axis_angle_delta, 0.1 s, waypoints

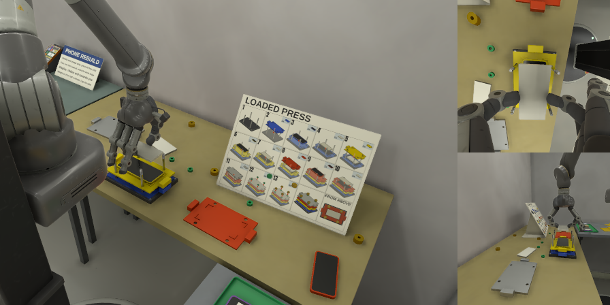R 398 14 132, -2 -1 -100, -99 10 2, 46, tips 0 -36 158, 30 109 170, 0 33 161, -30 95 176. Base. Camera -333 -577 794, 75 31 -58, 43 -90 7

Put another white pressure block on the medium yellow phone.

position: 0.0 1.3 -4.8; rotation: 0.79 0.12 -0.60 0.9; gripper: 3.1; thumb: 0.0 0.8 -0.3; index: 0.0 0.1 0.0; middle: 0.0 -1.3 -0.5; ring: 0.0 0.0 0.0
base: 0.1 0.0 0.0
